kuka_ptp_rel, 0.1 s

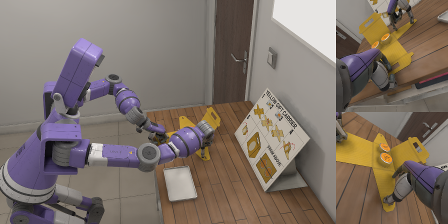R joints 107 15 -63 43 86 -65 -41, 695 -60 16, 0 0 -100, 50 87 0, 45, tips 15 6 125, 15 89 125, 6 44 71, -10 40 63. L joints 113 42 -97 123 38 -80 89, 502 83 -5, 2 0 -100, -100 0 -2, 6, tips 17 -32 106, 18 -62 107, 7 -43 75, -10 -40 66. Torso joints 333. Base. Camera 222 -1256 1065, 20 82 -54, 96 -27 -4

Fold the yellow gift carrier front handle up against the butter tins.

R: PTP_REL {A1 0.01, A2 -0.05, A3 0.00, A4 -0.08, A5 0.00, A6 0.00, A7 -0.04}
R: GRIP(48.9)
R: SET_ring({ring_x 0.0, ring_y 0.3, ring_z 1.1})
L: GRIP(2.4)
L: SET_index({index_x 0.3, index_y 2.2, index_z 0.0})
